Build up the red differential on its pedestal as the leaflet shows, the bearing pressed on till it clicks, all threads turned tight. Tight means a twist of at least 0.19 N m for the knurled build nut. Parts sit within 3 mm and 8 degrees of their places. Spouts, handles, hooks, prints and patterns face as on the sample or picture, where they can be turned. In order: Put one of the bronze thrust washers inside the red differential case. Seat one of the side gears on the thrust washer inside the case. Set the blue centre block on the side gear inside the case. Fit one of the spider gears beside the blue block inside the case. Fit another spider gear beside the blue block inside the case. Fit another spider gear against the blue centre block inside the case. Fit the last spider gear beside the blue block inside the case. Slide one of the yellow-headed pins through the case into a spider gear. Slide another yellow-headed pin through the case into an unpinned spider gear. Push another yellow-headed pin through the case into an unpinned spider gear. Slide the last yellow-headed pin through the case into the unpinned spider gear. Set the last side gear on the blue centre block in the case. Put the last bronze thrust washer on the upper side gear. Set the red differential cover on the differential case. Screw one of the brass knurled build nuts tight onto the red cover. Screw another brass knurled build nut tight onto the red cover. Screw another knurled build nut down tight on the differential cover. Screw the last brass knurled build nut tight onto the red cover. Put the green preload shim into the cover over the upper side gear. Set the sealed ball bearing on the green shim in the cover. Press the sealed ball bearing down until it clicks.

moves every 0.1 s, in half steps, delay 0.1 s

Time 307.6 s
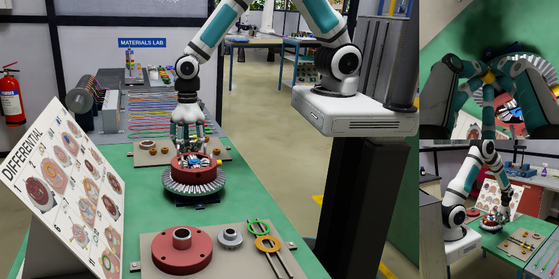C522 R486607493503599487521487403026t500479645i517495646m513516646r487516646l484495647e553470515

R501484502470502493500m499499500r501499500
R502488493476500495500i501499500l499499500
R505494486486500498500t500500501i503499500m500500501r501500500l497499500
R505498484494500499500m500501500r500501500
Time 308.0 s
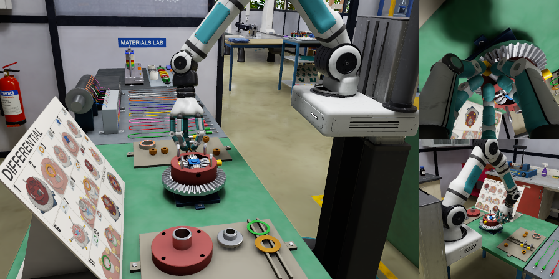C522 R486604492507594467520467408024t500479645i517495646m512516646r488516646l484494647e551471521

R506498481
R507498480l499500500
R508498481
R505498484
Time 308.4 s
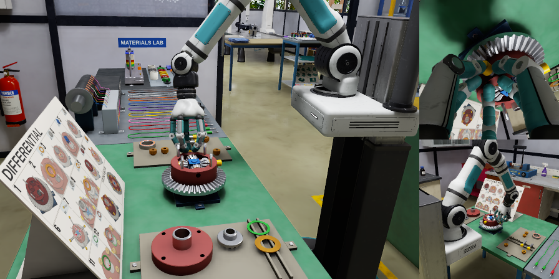C522 R487604487507594466520466408025t500479646i519494646m512517646r488516646l482494647e551471519

R503498490
hold
Rt500500499
hold
R504496502t500501499
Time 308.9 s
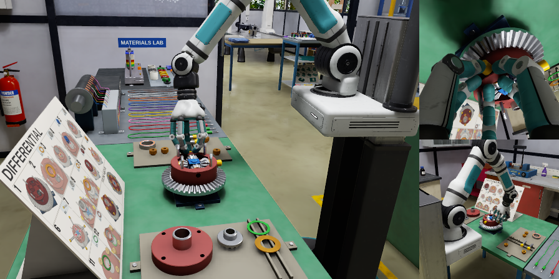C522 R487604486507594467520466408026t500478646i519494646m512517646r488517646l482494647e552471518

R502484506
R500466507
R500448507502506499500i501499500l499500500
R501442512505516496500t500498500i503499500m502502500r498502500l496499500
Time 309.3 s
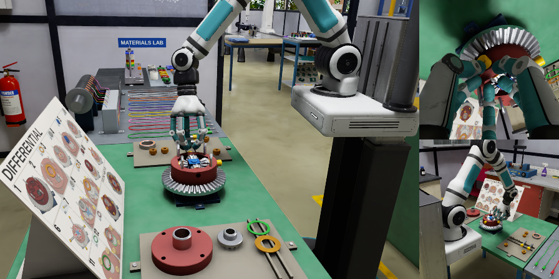C522 R487599486507594466519466408026t500479646i519494646m512517646r488517646l482494647e554469519

R502462539510534490500t500495501i506498501m503505501r497505501l493498500
R503492570515554486500t500495501r497505501
R505518594518562484500i504499500
R506530601516564485500t500498500
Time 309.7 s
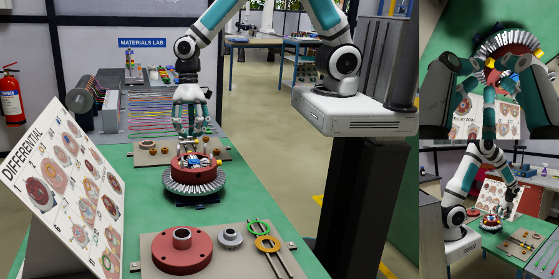C522 R487594494506596471495472404034t500475646i524492647m515520646r485520646l476492646e559465521

R504534602518564487500m501501500
R505534604517562490500
R504534602518562491500
R506534601518564494500
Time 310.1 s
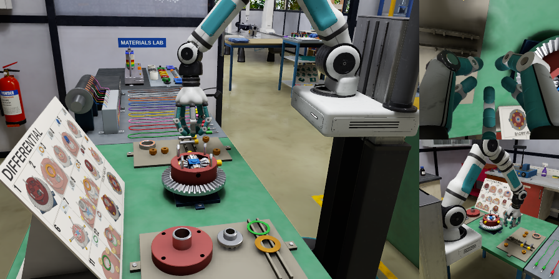C522 R488602518504598482444487418038t500473646i526492646m516522647r484522647l475492647e557466527

R506534601516564495500
R504536599518564497500
R504540589516562498500
R504540575514556499500
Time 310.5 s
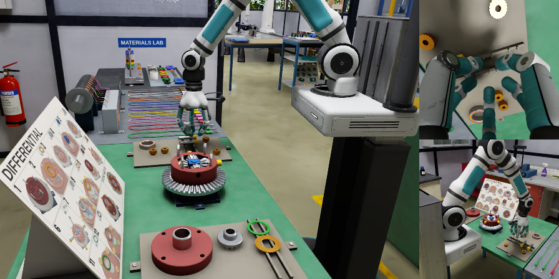C522 R489609540502600493413498452038t500473646i526492646m516522647r484522647l475492647e554469534

R504536549511544502500
R502530523508530501500
R502516509504516502500
R501506502
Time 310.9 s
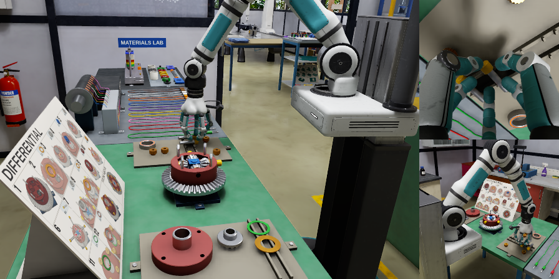C522 R489617549500600499402500479038t500473646i526492646m516522647r484522647l475492647e550473538

hold
hold
R501510502502496499500
R501522502502494499500
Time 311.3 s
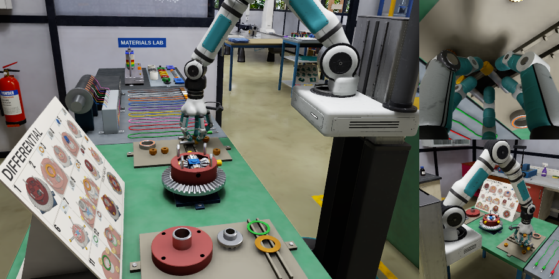C522 R489618549500600500402500479038t500473646i526492646m516522647r484522647l475492647e549473538

R501526502500494500500
R501522502500496500500
R501512502
hold
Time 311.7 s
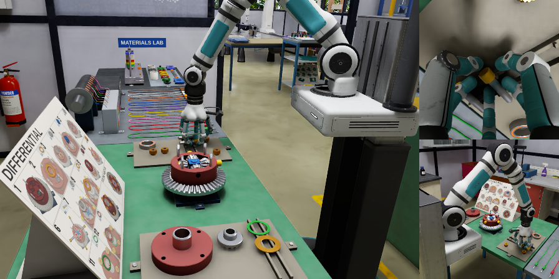C522 R489623549501600500403501476038t500473646i526492646m516522647r484522647l475492647e546476538

hold
Rt500501500i499500500m499499500r501498500l501501500
Rt500504500i496501500m497496500r503495500l504502500
Rl504502500
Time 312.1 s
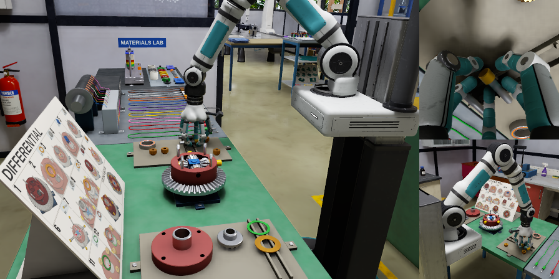C522 R489623549501600500403501476037t500474646i525492646m516522647r485521647l475492647e545476538

Rt500504500i496501500m497496500r503495500l505501500
Rt500504500i496501500m497496500r504495500l505501500
Rt500504500i496501500m499500500r501499499l505501500
Rt500501500i496502500l505502500
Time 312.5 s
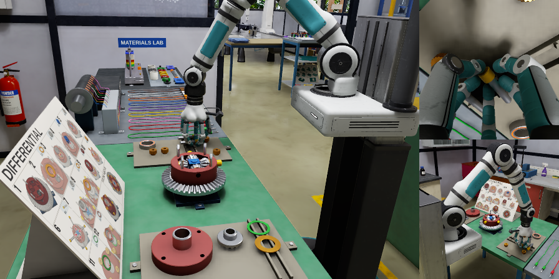C522 R489623549501600500403501476027t500478647i521493647m513517647r487516648l481494647e545476538

Rt500499500i495502500l505502500
Ri495502500l505502500
Ri495501500r501500500l505502500
Rt500503499i497501498m497496498r503497499l504501498
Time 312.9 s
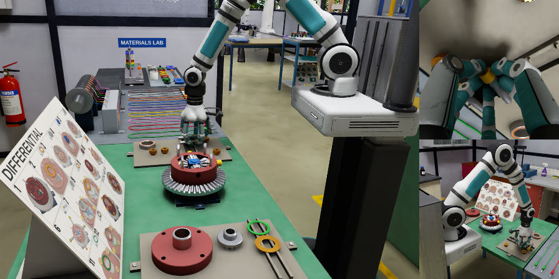C522 R489623549501600500403501476028t500478647i517495647m513519647r487517647l485495648e545476538

Rt500507497i492502495m494492496r506494496l508502495
Rt500507497i491503494m493491495r507492495l510503493
hold
Ri491502495m494494496
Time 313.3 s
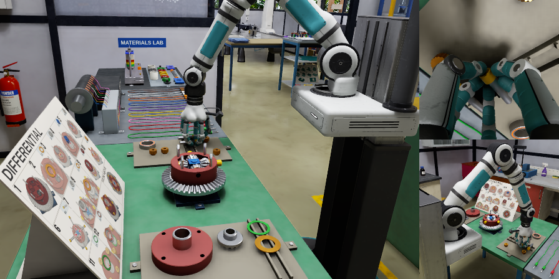C522 R489623549501600500403501476023t500481646i516496646m513516646r488515646l486496647e545476538

R503492500l509501495
R503484500i491501495
R503472500
R500458500
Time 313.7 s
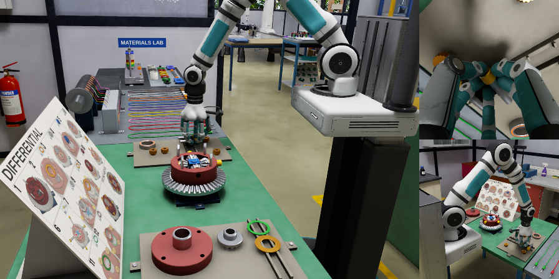C522 R489621549501600500403501476022t500481645i516496646m512516646r488515646l486496646e546476538

R500434500500508500500
R500412497500518500500
R504404482500528500500i491500496m493495496r506496497
R506412461500534500500
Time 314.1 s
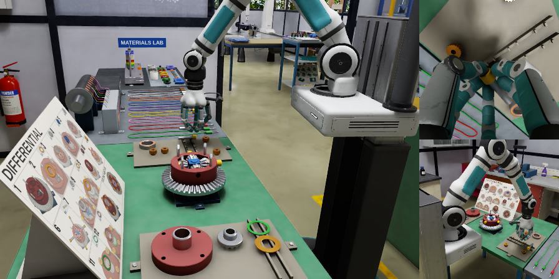C522 R489606548500600500401500484022t500481645i516496646m512516646r488514646l486496646e554469537

R507432432500538500500
R508450411500538500500
R510466397500536500500
R511474392498534501500l509500495
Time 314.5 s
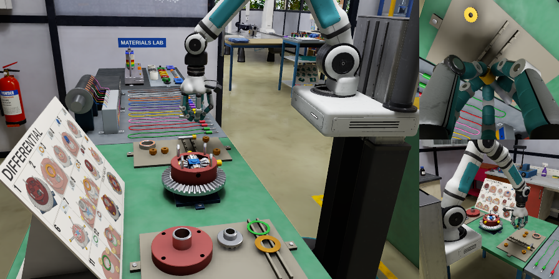C522 R490593533500600501401500512022t500481646i516496646m512516646r488514646l486496646e564462530

R511480392498534501500
R511484392497534500500
R511488392499532498500
R511488392500532500500
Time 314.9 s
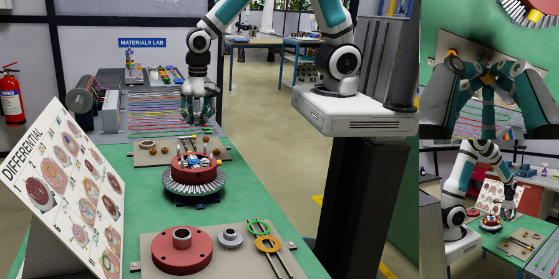C522 R492590509500600500407500536022t500481646i516496646m512515646r488514646l486496646e568460522

R511488392498532501500
R514490392497532500500i491499496m492496496r507497497l509499496
R511492392497532500500
R511492392498532501500
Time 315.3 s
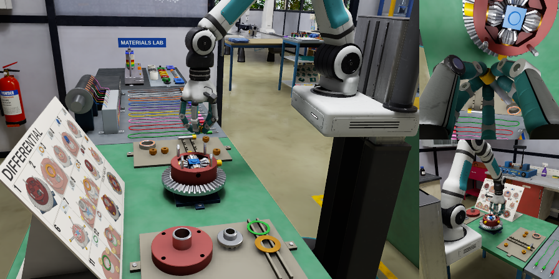C522 R495588485501600501418500557022t500481646i516495646m512516646r488514646l486496646e569461514

R511492392498532501500
R511496392498532501500
R511500392498534501500
R512502393499536498500
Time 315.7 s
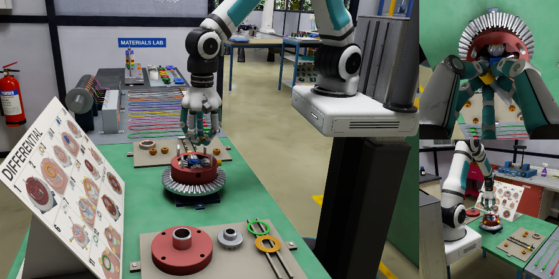C522 R497587462500600501433499574022t500481646i516495646m512515646r488514646l486495646e567464505

R512508393499536498500
R510516397498536501500
R510536413498538501500
R508556434498538501500
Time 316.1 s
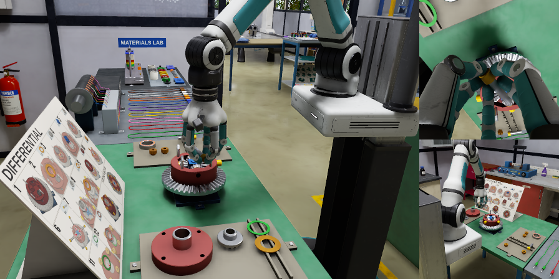C522 R499590439500600501455499589022t500481646i516495646m512515646r488514646l486495646e564469494

R506574465498532501500
R502578493498526501500
R499556516498518501500
R498526527
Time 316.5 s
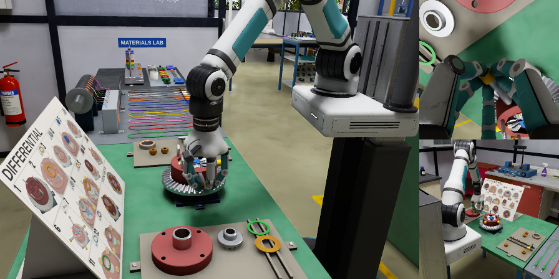C522 R499606432500600501476499597022t500481646i516495646m512515646r488514646l486495646e559478485

R498506521498502501500t500505498i490498496r507498497l510499496
hold
hold
hold
R500498507499498498500m491497496l509498495
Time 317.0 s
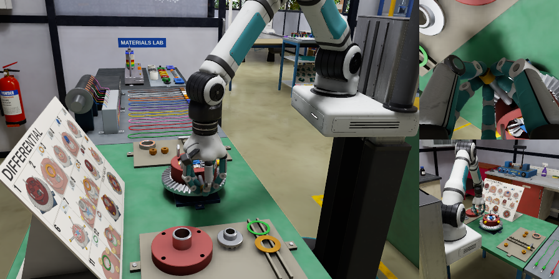C522 R499608435500600500478500598022t500481646i516495646m512515646r488514645l486495647e557478486

R500498513496498498500
R499498516494498499500
R500498513
R500498513498498501500
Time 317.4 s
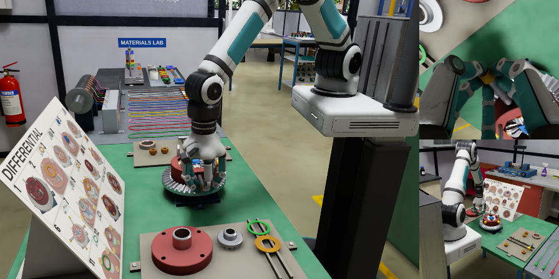C522 R498608437501600498477502597022t500481646i516495646m512516646r488514645l486495646e557478487

R500496513500498500500
R499496516
R498496517
R497498520
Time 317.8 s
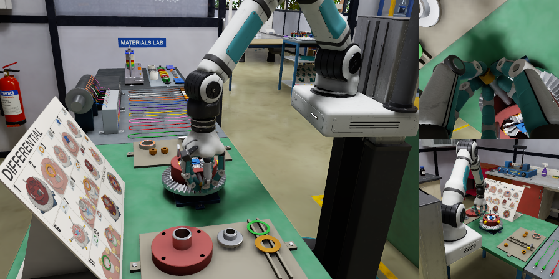C522 R498608439501600497476503597022t500481646i516495646m512515646r488514645l486495646e557477489

R497498520i493499496m494498497r505499498l507499497
R499498518t500502499i497500499m498499499r502500499l502500499
R500498517t500499500i501500500m500501500r500501500l499500500
R501498512
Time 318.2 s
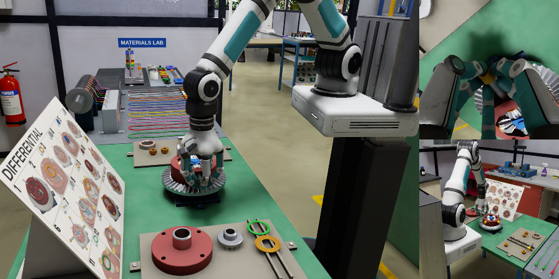C522 R497608443501600497476503597023t500481646i516495646m512516646r488514646l485495646e556476490

R501496504503500500500t500499500i501499500m500501500r500501500l499499500
R501492502514500502500t500499500
R503488500526502505500m500502500
R503484498534502509500r500501500
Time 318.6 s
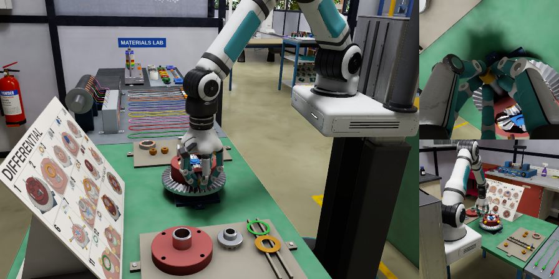C522 R497608444501600501476499597025t500479646i518495647m514516646r487515646l484495647e557477490

R502484496537502510500
R500486500534502509500t500501500i502499500l498499500
R499488506529502508500t500500501i503499500m499500500r500501500l496499500
R498490514516502505500t500500501l496499500
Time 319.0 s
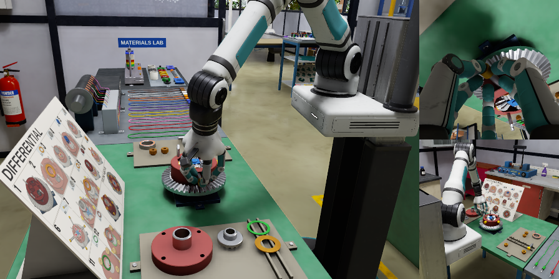C522 R497605444495596527479473594027t500479646i518494647m513518646r487516646l484494647e558480483

R498494521t500499500r500501501l497499500
R498498527
R496498525
R497498522
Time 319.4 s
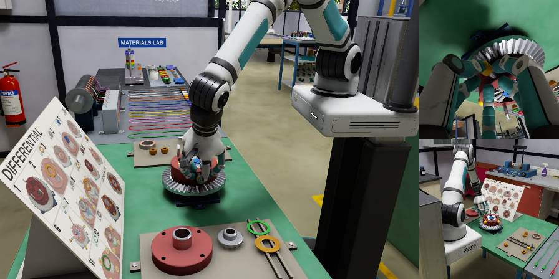C522 R496604448493594534480466592027t500478647i520493647m513518646r487517646l480493647e558481482

R498500521t500501500
R498500514r500501500
hold
hold
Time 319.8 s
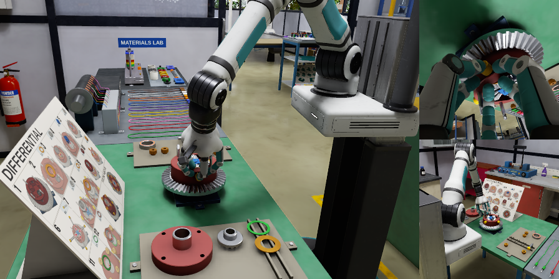C522 R495604452493594533480466592026t500478647i520493647m513518646r487516646l479493647e557480484

Rr500502501
R502496503
R503482500
R503466498
R502444496499496498500r500499500
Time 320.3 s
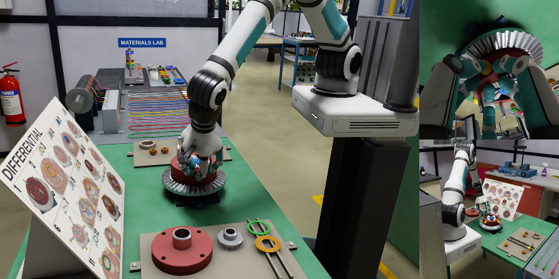C522 R495603452493594534480466592027t500478647i520493647m513518646r487518647l479493647e558479484

R503430500498490497500t500498500i502500500m501501501r499501500l498500500
R501424512497480492500t500495500i505498500m503504501r497504500l495498500
R499430526496472488500t500495500
R497454552496468488500i504499500
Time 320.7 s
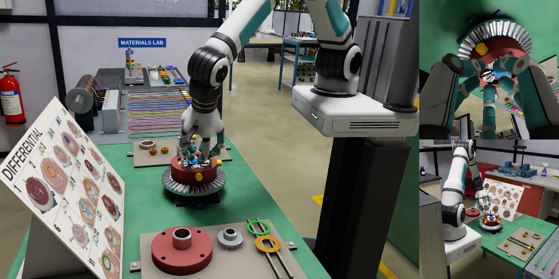C522 R495590452493595532472468590030t500476647i522493647m513519646r486519647l478493647e562473489

R495480576494466489500
R494500595493464488500l499500500
R494508602493464488500
R495516606494464489500
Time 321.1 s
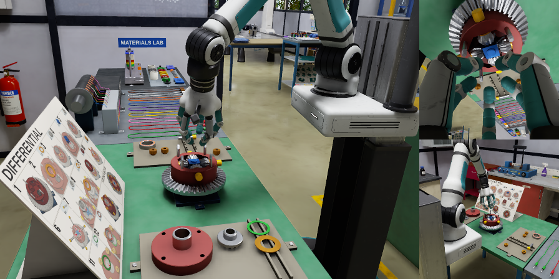C522 R494584466494596526448475581037t500473647i526492647m515521647r484522647l475491647e566466499

R493520608496464491500
R493524610496466491500
R493524610496466491500
R493524610494464492500
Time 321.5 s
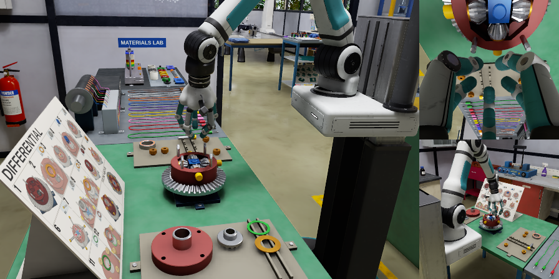C522 R492589488496598520427483566037t500473647i526492647m515521647r484522647l474492647e566463509

R493524608494464492500
R493524608494464492500
R492526609495464494500
R493526610494464495500
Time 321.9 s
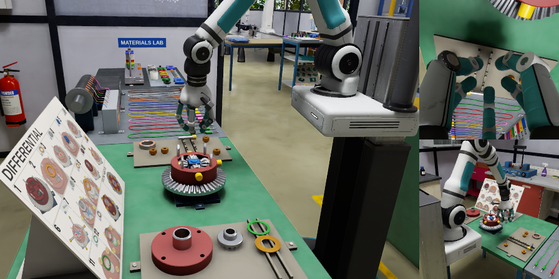C522 R490594511497599515411491545037t500473647i526492647m515521647r484522647l474492647e564463518

R494526609494464495500
R494526609494464495500
R492526609494464495500
R492530606495464496500
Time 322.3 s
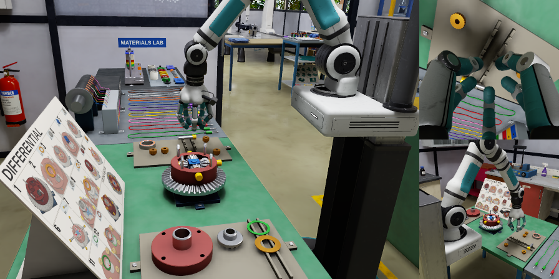C522 R488600534498600509402497521037t500473647i526492647m515521647r484522647l474492647e560464528

R493536600493462498500
R496544588493462498500
R497550572493464498500
R499548546496472498500
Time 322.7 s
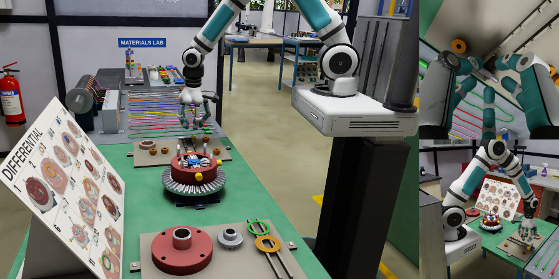C522 R487608555500600503400500494037t500473647i526492647m515521647r484522647l474492647e553470539

R500540523497482500500
R502522506500490500500
hold
R502498499
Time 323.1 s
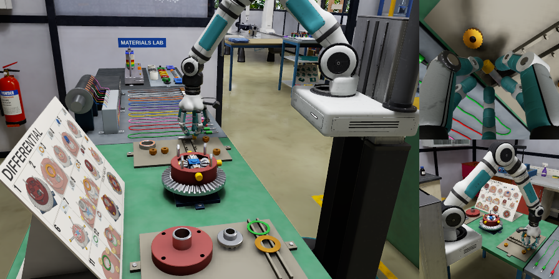C522 R486617562501600500402501479037t500473647i526492647m515521647r484522647l474492647e548475544

hold
R500500500
R502512499498498501500
R502522499498496501500
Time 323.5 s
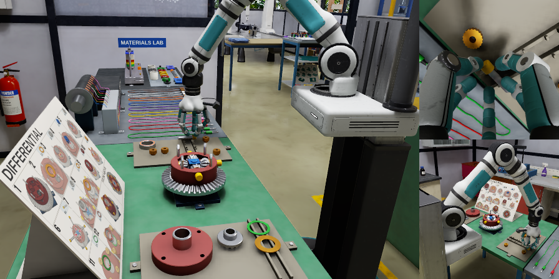C522 R486617561500600500402500479037t500473647i526492647m515521647r484522647l474492647e548475544

R501526502500496500500
R501524502500496500500
R503514500
R503504500t500502500i498500500m499498500r501498500l502501500
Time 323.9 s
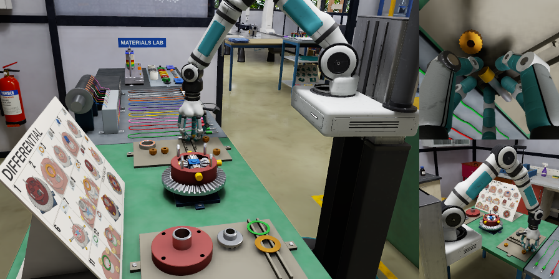C522 R486623561500600500403500476037t500473647i526492647m515521647r484522647l474492647e545478545

Rt500505500i495501500m497495500r503496500l505502500
Rt500505500r503496500
Rt500505500i495502500m496495500r503495500l505502500
Rt500505500i495502500m496495500r504495500l505502500
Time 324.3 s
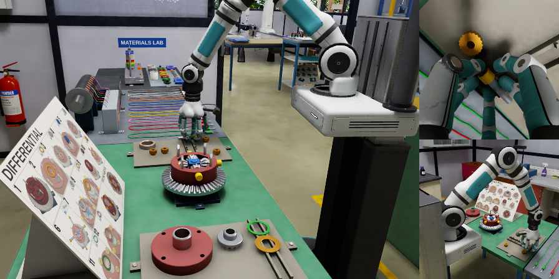C522 R486623561500600500403500476029t500478647i522493647m513518647r486518647l478493647e544479545

Rt500501500i495502500m499499500r501499500l505502500
Ri495502500l505501500
Ri495502500l506501500
Ri494502500m499500499l506502500
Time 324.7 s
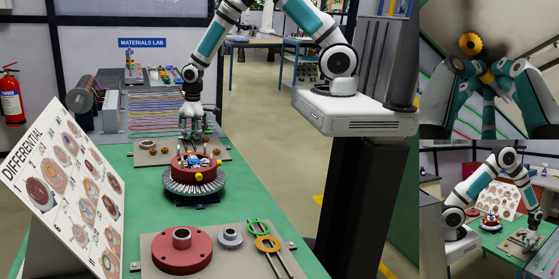C522 R486623561500600500403500476027t500479647i517495647m513517648r487517648l483495647e544479545

Rt500502499i497501498m497496498r503497498l503501498
Rt500506498i493502496m494492496r506493496l507502496
Rt500508496i490503493m492490494r508490494l510503493
hold
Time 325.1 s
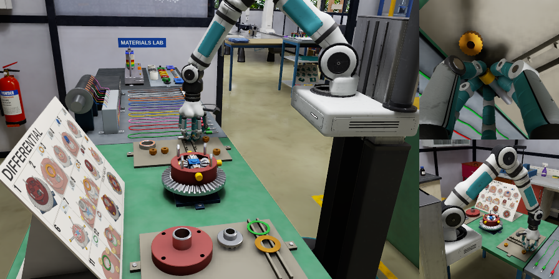C522 R486623561500600500403500476023t500481646i515496647m512515647r488516647l485495647e544479545

R503492500r506493496
R501482502t500505498i491501496
R501470502r507494496
R500460497501496502500i491500495l509501495
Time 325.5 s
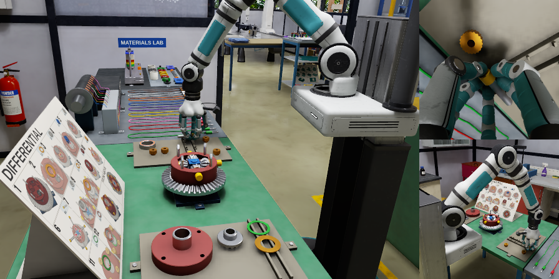C522 R486621561500600500403500476020t500482646i515497646m511514646r488514646l485497646e545478545

R498450484500478500500
R492442469500456500500i490500495m493495496r506496497l509500496
R482450439500436500500
R474464412500424500500
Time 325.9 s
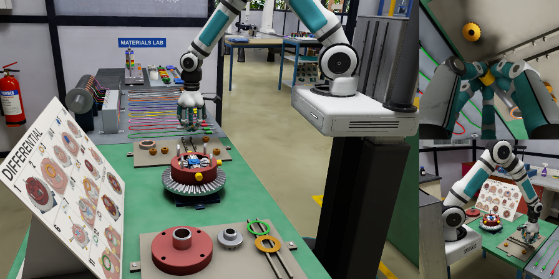C522 R485611557500600500411500455019t500482646i515496646m511513646r489513646l485496646e550473541

R468474397500420500500t500505497l510499495
R469478396498422501500
R469480396498422501500
R469478396500422500500i491499496r507497497l509499496
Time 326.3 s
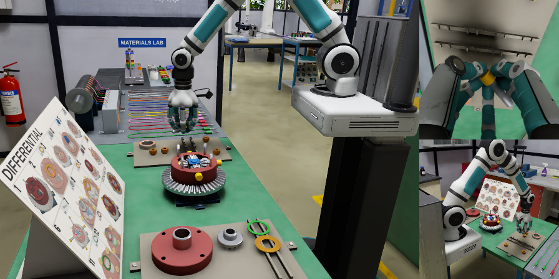C522 R478606535500600500450500413019t500482646i515496646m511513646r489513646l485496646e551471532

R470478397499422498500
R469478398497424500500
R469478398498424501500
R470478397498422501500
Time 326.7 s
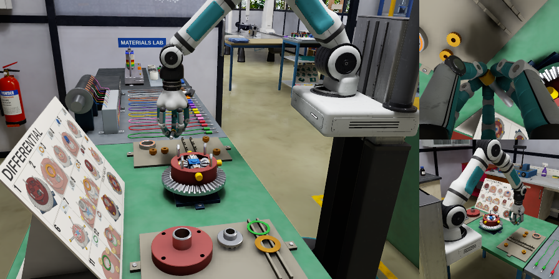C522 R471601513500600500505500400019t500482646i515496646m511513646r489513646l485496646e549473522

R470478397498422501500i490498496m492496497l510498496
R469478398498422501500
R469480398500422500500
R469482398500420500500
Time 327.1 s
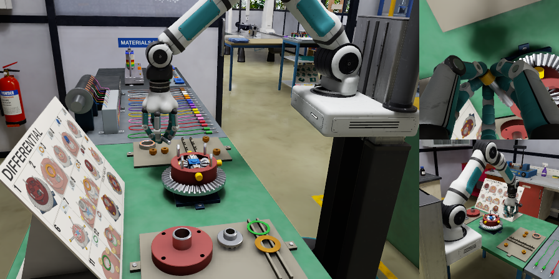C522 R464597490500600500559500419019t500481646i515495646m511513646r489513646l485495647e546476513

R470488400498418501500
R471494404497418500500
R475506416497418500500
R479520428498418501500
